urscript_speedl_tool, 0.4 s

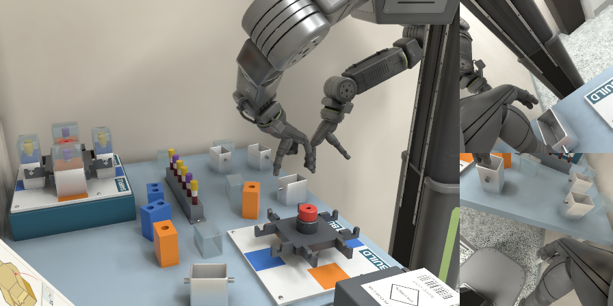R 271 449 1083, 38 90 -22, -92 39 0, 81, tips 13 -10 103, 18 89 104, 3 90 105, -11 90 102, -24 88 86. L 141 382 894, 0 100 0, -88 0 -47, 75, tips 12 5 104, 20 -83 106, 5 -83 105, -8 -33 56, -18 -33 50. Base. Camera 1287, 0 36 93, 100 0 0

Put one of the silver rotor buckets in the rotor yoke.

speedl(in_tool([0.000, 0.000, 0.000, 0.00, 0.00, 0.00]), a=5) # right
rq_move(0) # right
set_thumb([0.000, 0.000, 0.000]) # right
set_index([0.000, 0.000, 0.000]) # right
set_middle([0.000, 0.000, 0.000]) # right
set_ring([0.000, 0.000, 0.000]) # right
set_little([0.000, 0.000, 0.000]) # right
speedl(in_tool([0.003, -0.002, 0.004, 0.00, 0.00, 0.00]), a=5) # left
rq_move(16) # left
set_thumb([0.000, 0.000, 0.000]) # left
set_index([0.000, 0.000, 0.000]) # left
set_middle([0.000, 0.000, 0.000]) # left
set_ring([0.000, 0.000, 0.000]) # left
set_little([0.000, 0.000, 0.000]) # left
set_base([0.000, 0.000, 0.000])
